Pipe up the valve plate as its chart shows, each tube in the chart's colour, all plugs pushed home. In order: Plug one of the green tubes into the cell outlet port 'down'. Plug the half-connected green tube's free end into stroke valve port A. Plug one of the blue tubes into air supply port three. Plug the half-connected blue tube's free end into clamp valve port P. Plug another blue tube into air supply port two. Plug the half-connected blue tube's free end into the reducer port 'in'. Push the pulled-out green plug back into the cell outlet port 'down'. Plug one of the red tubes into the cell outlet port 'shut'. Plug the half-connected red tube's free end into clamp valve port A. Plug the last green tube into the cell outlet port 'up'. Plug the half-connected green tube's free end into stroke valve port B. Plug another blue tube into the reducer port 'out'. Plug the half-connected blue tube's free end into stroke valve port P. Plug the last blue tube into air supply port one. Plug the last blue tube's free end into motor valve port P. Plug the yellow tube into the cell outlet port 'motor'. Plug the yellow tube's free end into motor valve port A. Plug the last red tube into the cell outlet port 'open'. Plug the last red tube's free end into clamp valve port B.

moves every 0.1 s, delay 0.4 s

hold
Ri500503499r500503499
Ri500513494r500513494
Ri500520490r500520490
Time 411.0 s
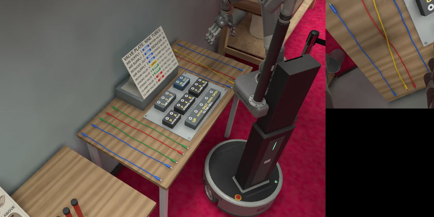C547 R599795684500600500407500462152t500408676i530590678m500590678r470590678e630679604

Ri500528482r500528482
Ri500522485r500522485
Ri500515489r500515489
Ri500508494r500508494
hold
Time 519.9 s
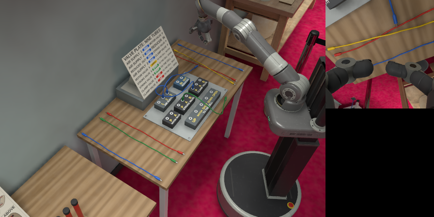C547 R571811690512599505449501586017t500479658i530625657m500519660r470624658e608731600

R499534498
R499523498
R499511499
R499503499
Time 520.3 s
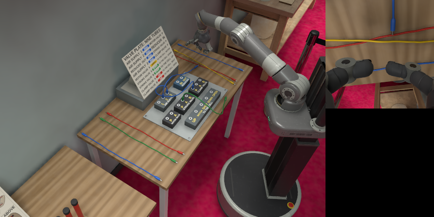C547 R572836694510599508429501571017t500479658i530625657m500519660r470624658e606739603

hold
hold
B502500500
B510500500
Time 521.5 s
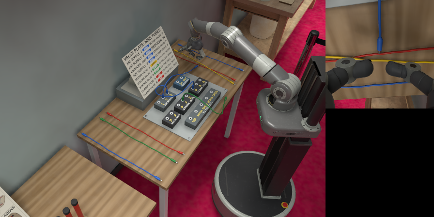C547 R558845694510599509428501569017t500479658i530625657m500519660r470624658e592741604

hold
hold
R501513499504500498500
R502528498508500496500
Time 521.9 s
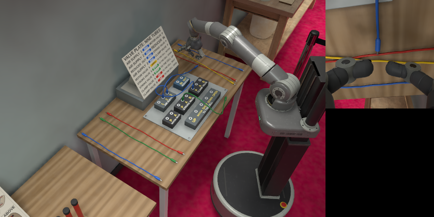C547 R558845694510599510428500569017t500479658i530625657m500519660r470624658e592741604

R503538497512500495500
R503540498514500494500
R502538498512500494500
R501534498508500496500
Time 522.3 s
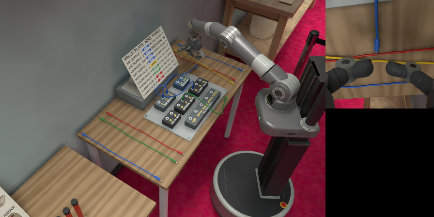C547 R559848694511598514427499568017t500479658i530625657m500519660r470624658e590742602

R501526499505500498500
R501517500
R500508499
R500503499
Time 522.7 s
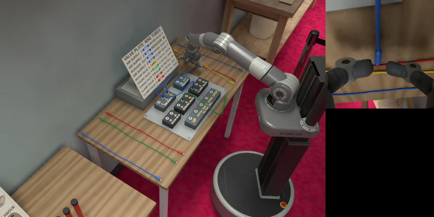C547 R560865694519594529427494568017t500479658i530625657m500519660r470624658e581751596

hold
Rt500503501m500496500
Rt500504501m500495500
hold
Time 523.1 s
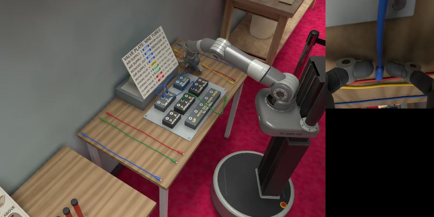C547 R560871694521592532427492568016t500479657i530625657m500519660r470624658e580754595

Rt500504500m500495500
Rm500495500
Rt500503500m500495500
Rt500503501m500495500
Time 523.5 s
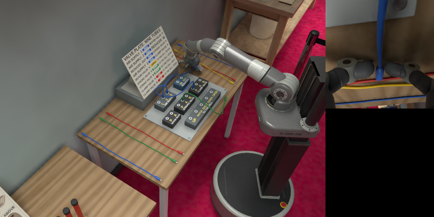C547 R560871694521592532427492568010t500482657i530625657m500515660r470624658e580754595

Rt500498501m500495500
Rm500495500
Rm500494499
Rt500501500m500498499
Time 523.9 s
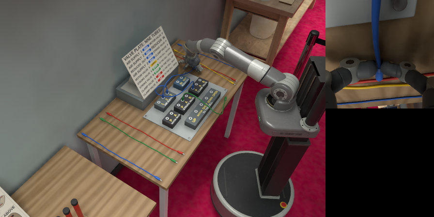C547 R560871694520592532427492568002t500485657i530625657m500510660r470624658e580754595

Rt500507497i500497503m500489493r500499501
Rt500514493i500493506m500480485r500496504
Rt500518489m500473478r500492507
Ri500492506m500473479r500491507
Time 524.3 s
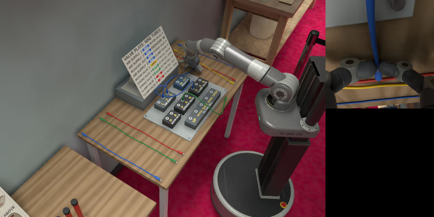C547 R560871694520592533427492568001t500483657i530625657m500507661r470624658e580754595

Ri500492506r500492506
Rt500518489i500492506r500492506
Ri500492506m500472479r500492505
Rr500492505
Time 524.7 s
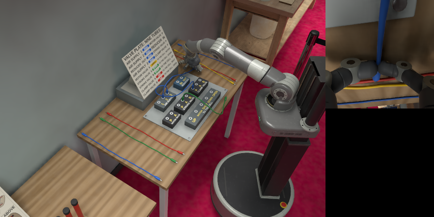C547 R560871694520592533427492568000t500486657i530620661m500507660r470619662e580754595

Ri500492506r500496503
Rr500495503
R501500499
R501488499i500492506r500501499
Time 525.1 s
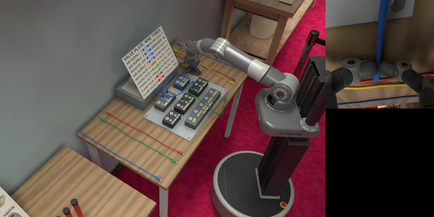C547 R560871694520592533427491568000t500486658i530617663m500507660r470608670e580753595

R501472499498501499500i500492505
R499455499497502501500i500492505
R498445498495504504500t500516490m500474481
R497440497491508507500t500518488i500493504m500471478
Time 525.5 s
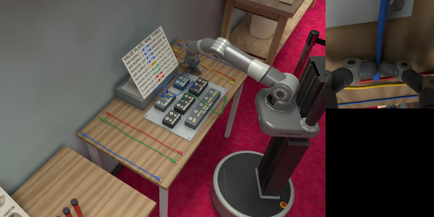C547 R560870694519592533427491568000t500486658i530614666m500507661r470599676e580752595

R498440497488511510500
R498439497487512513500i500495502
R498439496487513515500i500496502
R495440493487514516500i500497501
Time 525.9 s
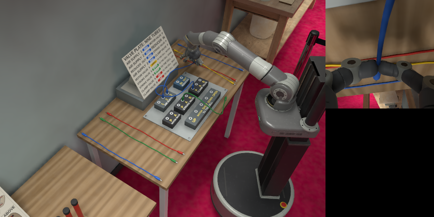C547 R559850693517595527431492572000t500486658i530605672m500507661r470603673e586737595

R492443489487515517500i500496502
R485447482488515519500
R480454473489515520500i500497501e519467488
R473465464490515521500e516465479
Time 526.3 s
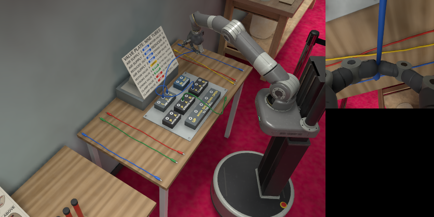C547 R558823690500600508447493584000t500486658i530599675m500507661r470603673e598724599

R468477458492516521500
R466490455493516521500
R465500454495515522500
R469509460497513519500t500517489m500474481r500504497
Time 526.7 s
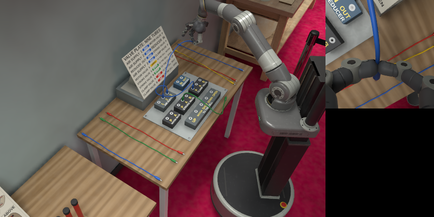C547 R550802681471596496469495595000t500486658i530595676m500507661r470603673e607709594

R475515467498511516500t500519487m500471478
R478520472498510515500
R484525479499509513500
R490529485500508511500r500506496
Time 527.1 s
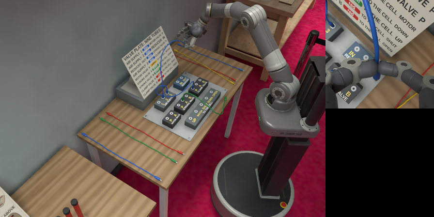C547 R533798661442581498493497600000t500486658i530594676m500507661r470603673e612697583

R491531487500508510500
R493533489501508510500
R497538492501508510500
R499541496501508511500e476527514
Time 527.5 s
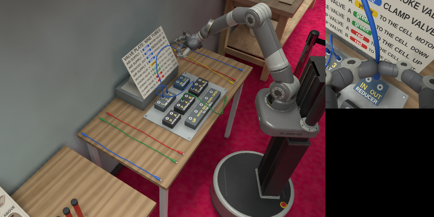C547 R524807651427568506508499600000t500486658i530594676m500507661r470601674e614696584

R500542499502506508500
R499543500502503504500
R501537501
R501528501
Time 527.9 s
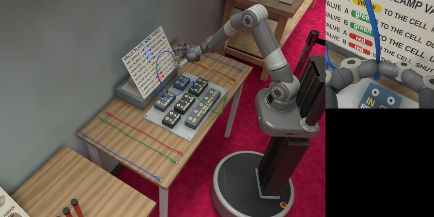C547 R522822646419556516520501598000t500486658i530594676m500507661r470602674e608704590

R500515500
R500506499t500516490i500498501m500476483r500505497
Rt500513492i500495502m500481487r500503498
Rt500510495i500496502m500485491
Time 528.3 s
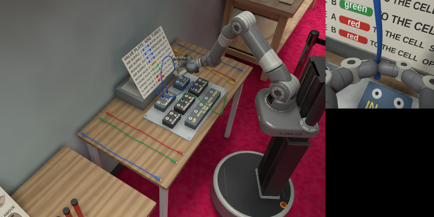C547 R522839647417551520523500597000t500486658i530594676m500507661r470602674e601716595

Rt500510494i500499500r500503498
Ri500502499r500505497
hold
Ri500503499
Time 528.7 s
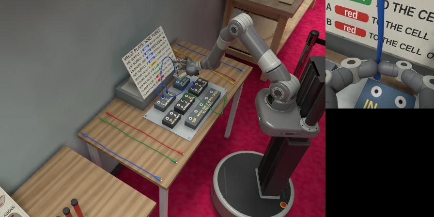C547 R521842647417551520523500597000t500485659i530592677m500507661r470603673e600717596

R503503499
R508507498
R510511498r500501499
R507512498
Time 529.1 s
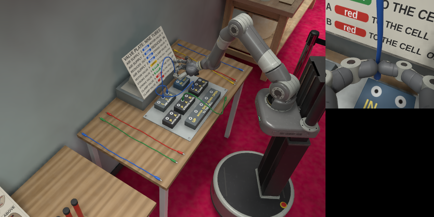C547 R521842647417551520523500597000t500485659i530592677m500507662r470606672e600717596

R504511499
R502509500
R502507500
R504506499t500511493m500483489
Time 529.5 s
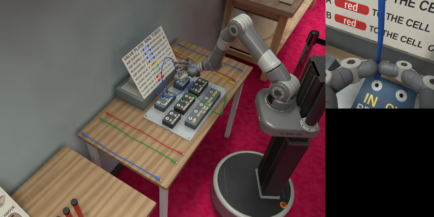C547 R525846646417551520523500597000t500485659i530594676m500507662r470606672e600720597

R504506499t500513492m500480486
R504506500t500515491m500478484
R503506500t500516490m500475482
R503507500t500518488m500473480
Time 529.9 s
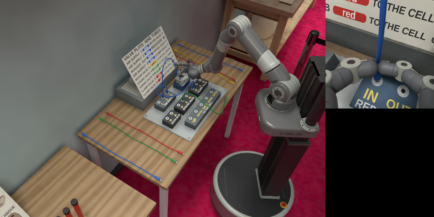C547 R525848646416551520523500597000t500485659i530594676m500507661r470603673e599721598

R502507500t500519487m500471477
hold
hold
Rm500471478
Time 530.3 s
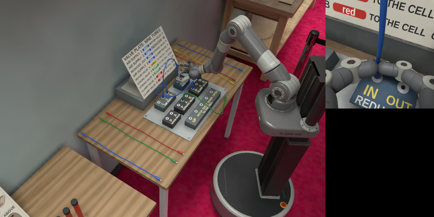C547 R527849645416551520524500597000t500485659i530594676m500507661r470603673e599722599

hold
hold
R501507500
R500509500
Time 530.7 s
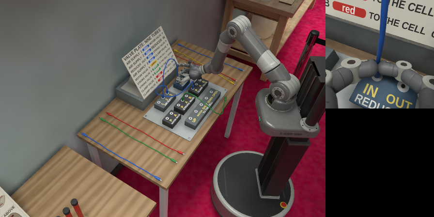C547 R527849645416551520524500597000t500486659i530594676m500507661r470603673e599722599

R500510500
R500510500
R501510499
R501512499
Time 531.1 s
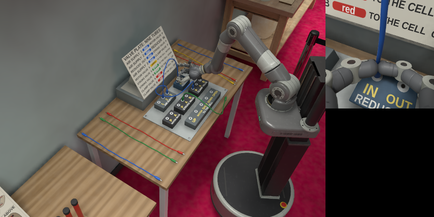C547 R527849645416551520524500597000t500486659i530594676m500507661r470603673e599723599

R500512500
hold
hold
R500511500
